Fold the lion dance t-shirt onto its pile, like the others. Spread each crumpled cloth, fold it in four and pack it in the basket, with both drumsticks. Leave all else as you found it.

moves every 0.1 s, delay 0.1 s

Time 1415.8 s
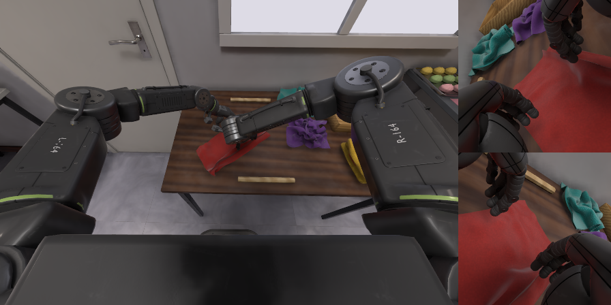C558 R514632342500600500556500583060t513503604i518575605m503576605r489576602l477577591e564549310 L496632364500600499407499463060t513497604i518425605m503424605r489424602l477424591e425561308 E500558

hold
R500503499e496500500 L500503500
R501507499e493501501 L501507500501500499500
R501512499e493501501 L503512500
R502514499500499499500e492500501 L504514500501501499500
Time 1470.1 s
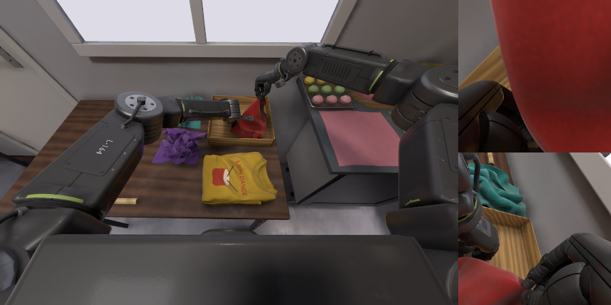C558 R531602376500600500428500569000t513536603i517547605m503545605r490540602l477542591e591547300 L505642375500600500498500400006t513467602i518449604m503447604r489448602l477446592e448566311 E500558

Lt501493497i500507498r500503500l500503500
L499501498t501498500i500505499m500501501r500503500
Lt501501501i500504499m500500501l500502500
Lt500503502i500503500r500503500l500503500
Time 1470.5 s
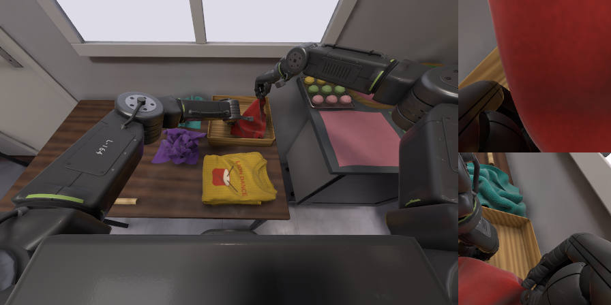C558 R531602376500600500428500569000t513536603i517547605m503545605r490540602l477542591e591547300 L505642375500600500498500400000t513458599i517453604m503454603r489452602l477451592e448566310 E500558

Lt500505503i500501500m500499501
L499503498t500506503i500500501
Lt500505502r500501500l500501500
L499502498t500504502i500499501r500501500l500501500
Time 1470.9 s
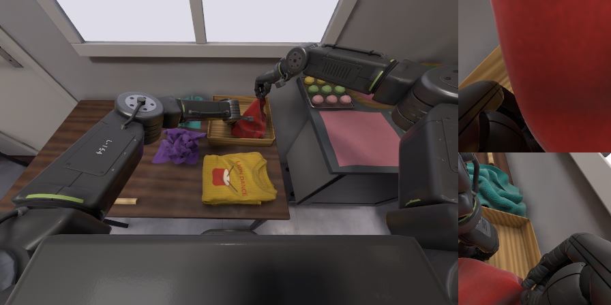C558 R531602376500600500428500569000t513536603i517547605m503545605r490540602l477542591e591547300 L505642375500600500498500400000t513463602i517453604m503453604r489455602l477454592e448566311 E500558

Lt500504501
Lr500501500l500501500
hold
Lt500503501i500498501m500500501
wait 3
Rt501506498m500497499 L500502499t500501501
L500501499t500495498i500501499m500502499
Ri500494498 Lt501487495i500505498m500504498r500501500l500501500
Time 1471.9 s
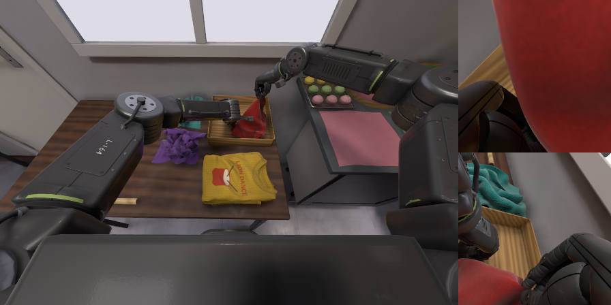C558 R531602376500600500428500569000t513536603i517547605m503545605r490540602l477542591e591547300 L505642375500600500498500400000t513467603i517454604m503453605r489457602l477455592e448566311 E500558

Lt502483493i500508497m500505498
L499500498
L499500498
Li499508497m501503499r500501500l500501500
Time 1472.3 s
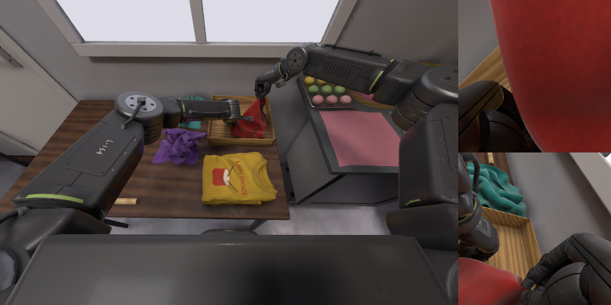C558 R531602376500600500428500569000t513536603i518547605m503545605r490540602l477542591e591547300 L505642375500600500498500400000t512460601i518455604m503456604r489458602l476456592e448566310 E500558

hold
Lt503489495
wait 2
L497495499500501500500
L493490499500502500500
L489483499500504500500m500504498
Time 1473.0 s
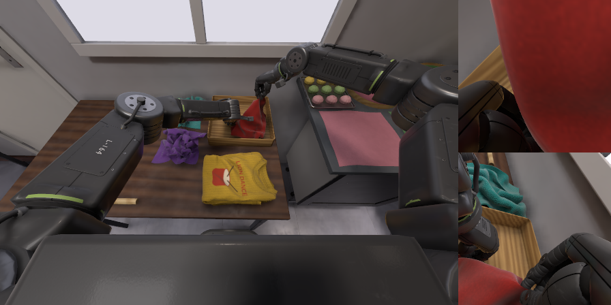C558 R531602376500600500428500569000t513536603i518547605m503545605r490540602l477542591e591547300 L505642375500600500498500400000t512460602i518455604m504456604r489459602l476457592e448566311 E500558

L485479499500505500500i499509496r500501500
L483477498500507500500t502488494
L484479499500506500500t500503503i500503501m499502501r500503500l500503500
L489486499r500499500l500499500
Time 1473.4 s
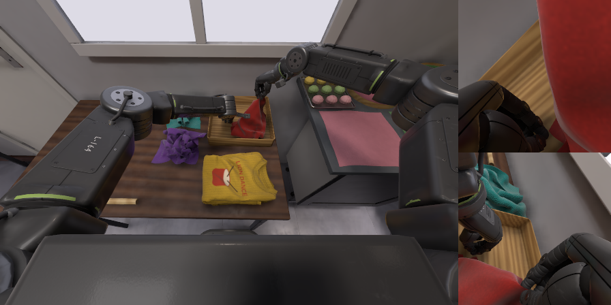C558 R531602376500600500428500569000t513536603i518547605m503545605r490540602l477542591e591547300 L501637375500600500494500400000t512460601i518455604m504456604r489459602l476457592e442562311 E500558

L494492499t501503502m500499501
Lt501492497i499507497m501503499
L499498498500501500500t501495498i499505498
hold
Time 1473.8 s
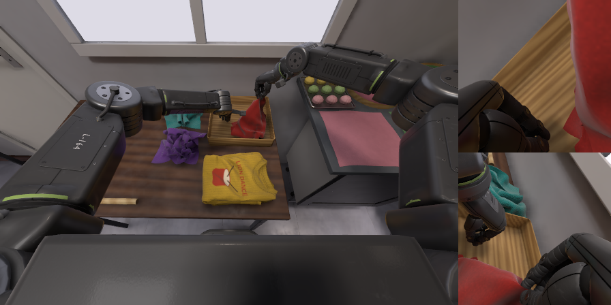C558 R531602376500600500428500569000t513536603i518547605m503545605r490540602l477542591e591547300 L498633375500600500490500400000t512464604i518457606m504457605r489459602l476456592e438560311 E500558

Lt501496499m500502499
hold
Lt501496499i500503499m500501500r500499500
L500499496498500500500t501505501i500495501m499493501r500492501l498493501
L500499494496501500500t500518501i501483501m499483501r500481501l499482501
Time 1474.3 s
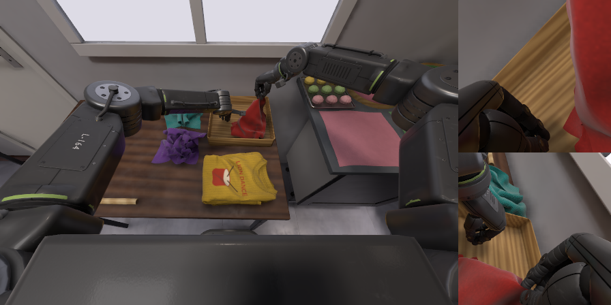C558 R531602376500600500428500569000t513536603i518547605m503545605r490540602l477542591e591547300 L498633375500600500489500401000t512464604i518457606m504458605r489458602l476456592e438560311 E500558

L501500493495501500500t501520500i500481500m500477499r500478500l500479500
L501500493494501500500t500519499i500483499m500483499r500485499
L501501493495501501500i499490499m500491499r500492499l501491499
L502501494495501501500m500497500r500496499l501496499
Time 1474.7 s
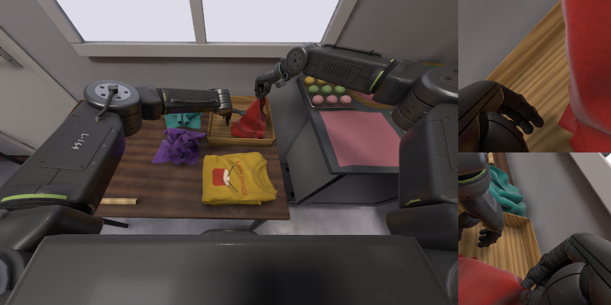C558 R531602376500600500428500569000t513536603i518547605m503545605r490540602l477542591e591547300 L499633373500600495489495401035t513484605i518437606m503435605r489436603l476435592e438560311 E500558

L502501495495501501500
L504502496495500500500l501499500
L506504497494500500500
L509507497495500500500
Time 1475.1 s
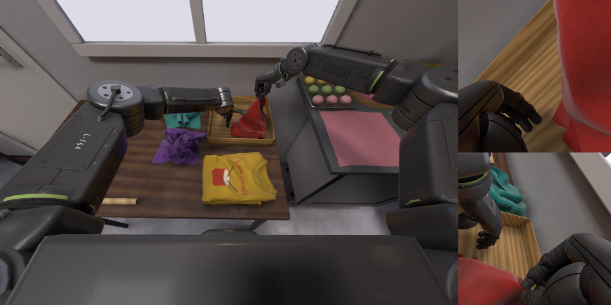C558 R531602376500600500428500569000t513536603i518547605m503545605r490540602l477542591e591547300 L500634372499599490488490401041t512488604i517434606m503434605r489433602l477431592e439560311 E500558

L510510498496500500500
L510512498497500500500
L508513499
L505512499
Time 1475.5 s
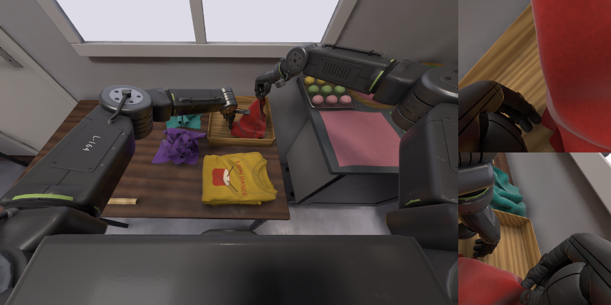C558 R531602376500600500428500569000t513536603i518547605m503545605r490540602l477542591e591547300 L503637371498599485488485402041t512488604i517433606m503434605r489433602l477431592e443563311 E500558

L502508499
hold
hold
hold
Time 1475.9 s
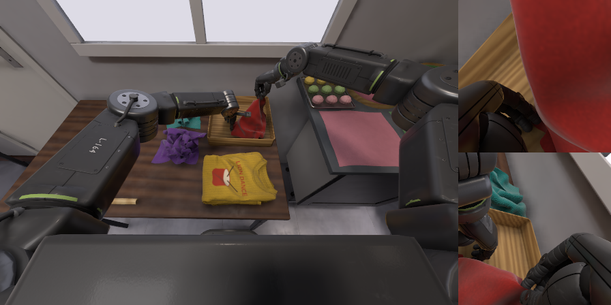C558 R531602376500600500428500569000t513536603i518547605m503545605r490540602l477542591e591547300 L504640371499599485488484402041t512488604i517433606m503434605r489433602l477431592e445565311 E500558

hold
L500500499
hold
L500501498
L499502498
L499502498
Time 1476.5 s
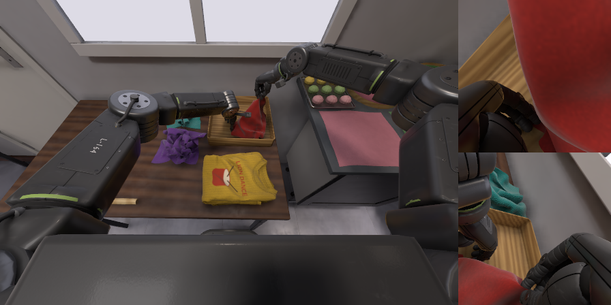C558 R531602376500600500428500569000t513536603i518547605m503545605r490540602l477542591e591547300 L504640371499599485488485402041t512488604i517433606m503434605r489433602l477431592e446565311 E500558

L499502498
L499502498
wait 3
L498502498499499501500
L495502498499495501500
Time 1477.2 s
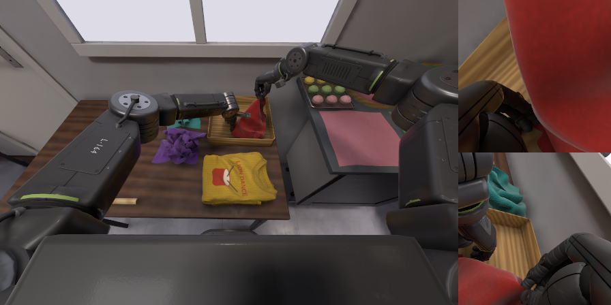C558 R531602376500600500428500569000t513536603i518547605m503545605r490540602l477542591e591547300 L504641371499599485488485402041t512488604i517434605m503434605r489433602l477431592e446566311 E500558

L492502498500492501500
L489501499500489501500
L488501499500487501500
L488501499500486501500
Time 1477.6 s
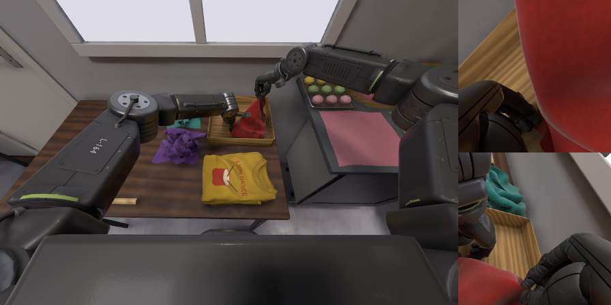C558 R531602376500600500428500569000t513536603i518547605m503545605r490540602l477542591e591547300 L502641371499599485494485401041t512488604i518434605m503434605r489433602l477431592e445566311 E500558

L489501499500486500500
L489501499501486500500
L490501499501487500500i500498499
L491502498501487501500
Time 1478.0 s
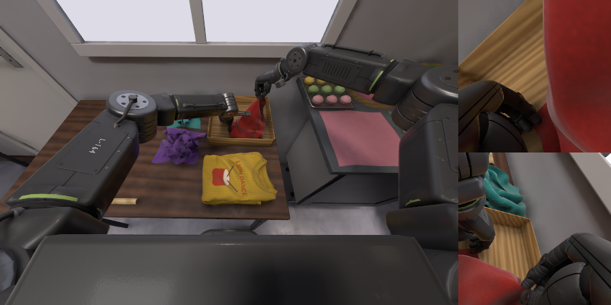C558 R531602376500600500428500569000t513536603i518547605m503545605r490540602l477542591e591547300 L499641372501599486510486401041t512488604i518435605m503434605r489433602l477431592e445565311 E500558

L491501499501486501500i500497500
L492501499501486501500
L492501499501486501500m500499500
L492502499501486501500
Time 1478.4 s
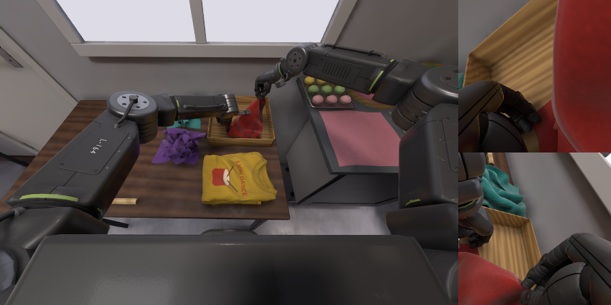C558 R531602376500600500428500569000t513536603i518547605m503545605r490540602l477542591e591547300 L497641372503599487523487404041t512488604i518433605m503434605r489433602l477431592e445566311 E500558

L492502499501487501500
L493501499501487500500i500498501
L494501499501487501500
L494502500501486501500
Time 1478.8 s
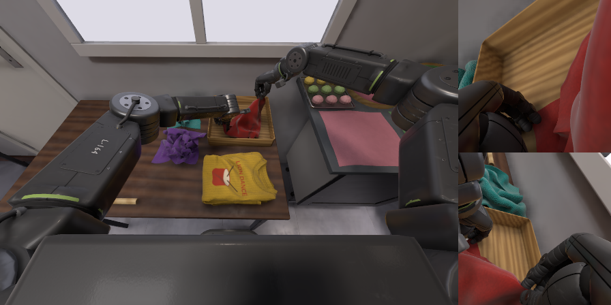C558 R531602376500600500428500569000t513536603i518547605m503545605r490540602l477542591e591547300 L495641372504599489536489407042t512488604i518434605m503433605r489433602l477431592e446566311 E500558

L494502500501486501500
L494502500502486501500i499498500
L495502499502486501500
L496501499502486501500i499497500
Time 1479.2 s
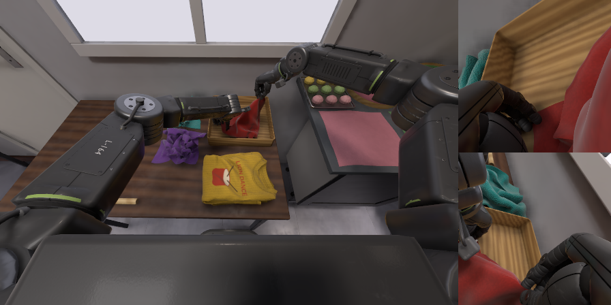C558 R531602376500600500428500569000t513536603i518547605m503545605r490540602l477542591e591547300 L494641372504600491547490413041t512488604i518434605m503433605r489433602l477431592e448567310 E500558

L497501499501488501500
L497501499501491501500
hold
L498501499
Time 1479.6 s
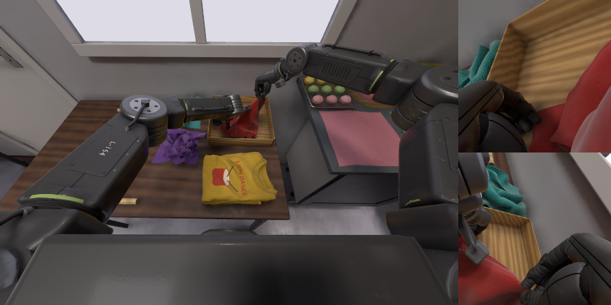C558 R531602376500600500428500569000t513536603i518547605m503545605r490540602l477542591e591547300 L493641372504600494559493420042t512488604i517433605m503433605r489433602l477431592e450568310 E500558

hold
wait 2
L499501499499501499500t500496500i500503500m500504500r500504500l500504500
L498500499497505498500t501493500m500502500r500506500l500505500
L497500500495508496500t501485498i500508499m500504499l500505500
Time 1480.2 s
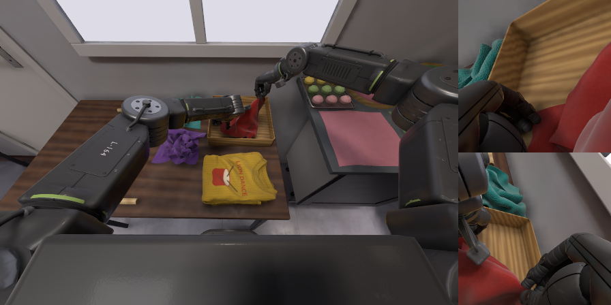C558 R531602376500600500428500569000t513536603i518547605m503545605r490540602l477542591e591547300 L493641373503600494560493420041t512487604i517434605m503434605r489434602l477432592e451568310 E500558

L497500499494510495500t502479495i500512498m500505499r500504500l500504500
L496501500494511496500t501484496m500506499r500504500l500504500
L496500499496512497500t499510502i501496501m500500501r500498500l500498500
L496500499497513498500i501491502
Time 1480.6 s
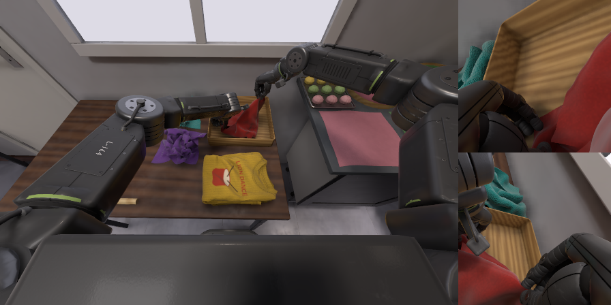C558 R531602376500600500428500569000t513536603i518547605m503545605r490540602l477542591e591547300 L493642372506599489552487416013t514468601i517445604m503440604r489440602l477438592e448568310 E500558

L500499498501497500500i501490502m500496501
Li500491502m500496501
Li500492501m500498500
Lt500501500i500492501m500500501
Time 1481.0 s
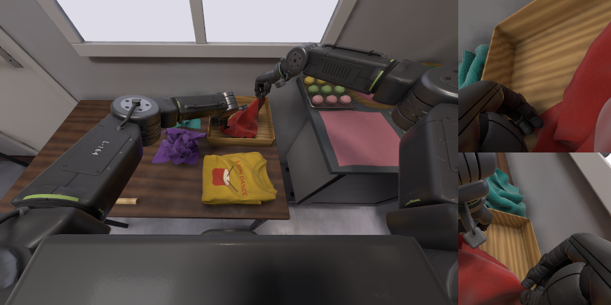C558 R531602376500600500428500569000t513536603i518547605m503545605r490540602l477542591e591547300 L492641373507599487547485413031t512482604i518440605m503438605r489437602l477436592e446568310 E500558

Lm500501500
hold
L498502499
hold
L498503499
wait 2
Li500495501
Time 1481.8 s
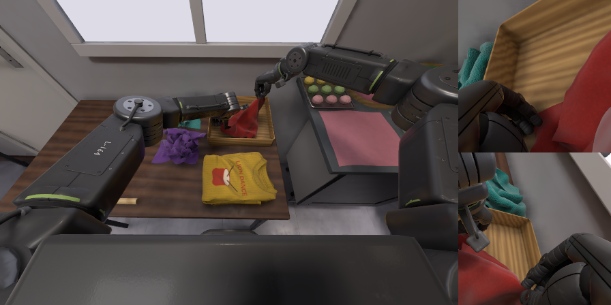C558 R531602376500600500428500569000t513536603i518547605m503545605r490540602l477542591e591547301 L493641373507599489552487415034t512484604i518437606m503437605r489437602l477435592e447568310 E500558

hold
Li500496501
hold
Li500496500
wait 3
L498502499499503500500
L497502499499508500500
L497502499500512500500
L496502499500514500500
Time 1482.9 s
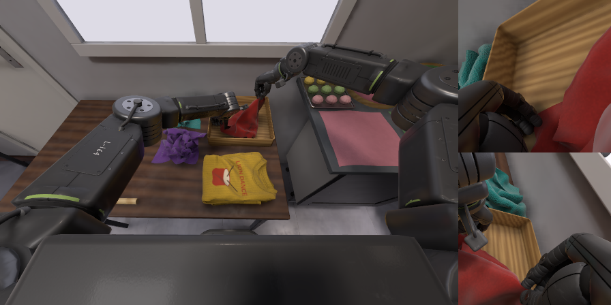C558 R531602376500600500428500569000t513536603i518547605m503545605r490540602l477542591e591547301 L493641373506599488550487414034t512484604i517437605m503437605r489437602l477435592e447568310 E500558

L496502499500513500500
L496501500500513500500i501496501
L497502500500512500500
L497502500500511500500
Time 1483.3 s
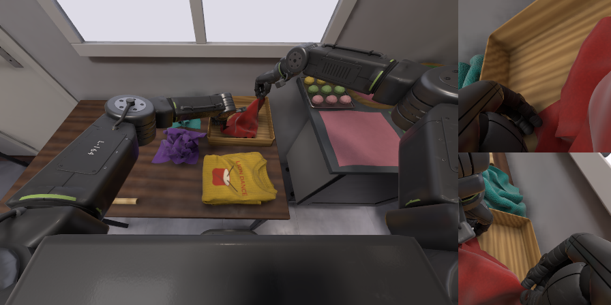C558 R531602376500600500428500569000t513536603i518547605m503545605r490540602l477542591e591547301 L492641373504599488537487408033t512484604i517438605m503437605r489437602l477435592e443568310 E500558

L497502499501509501500i501495500
L497502499503508501500l499500500
L498503498506506502500
L498503498509505502500
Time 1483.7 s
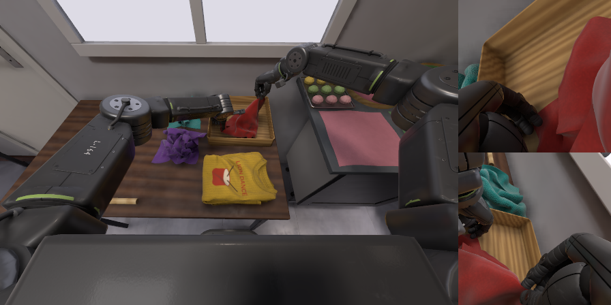C558 R531602376500600500428500569000t513536603i518547605m503545605r490540602l477542591e591547301 L491641373502599489527489404034t512484604i518437605m503437605r489437602l477435592e441567310 E500558

L498503498509504502500i500496501
hold
Li500497501
L499501499
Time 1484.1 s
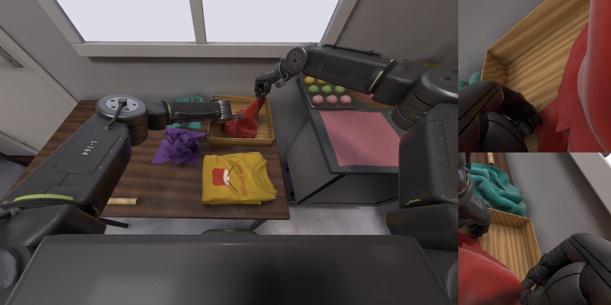C558 R531602376500600500428500569000t513536603i518547605m503545605r490540602l477542591e591547300 L491642373500600498523498403035t512484604i518435606m503437605r489437602l477435592e438567310 E500558

L499501499501500500500i500499500
hold
Ll500499500
Li500499500
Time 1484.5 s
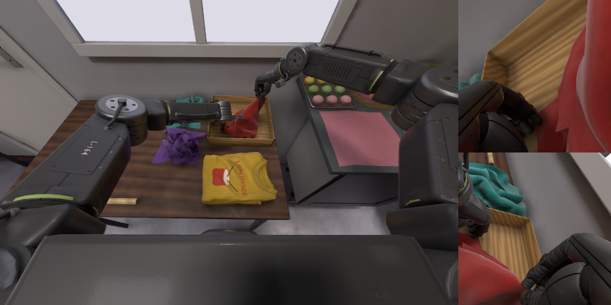C558 R531602376500600500428500569000t513536603i518547605m503545605r490540602l477542591e591547300 L491642373500600499522499403034t512484604i518436606m503437605r489437602l477435592e438568310 E500558

Li499500500
L499501499
L499502499i500501500l500501500
hold
L499503499
Li500501500
Li500502500
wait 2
Lt500497500i500504500m500504500r500503500l500503500
Lt500491500i500509500m500509500r500509500l500509500
L499502498t500495500i500506500m500503500r500505500l500505500
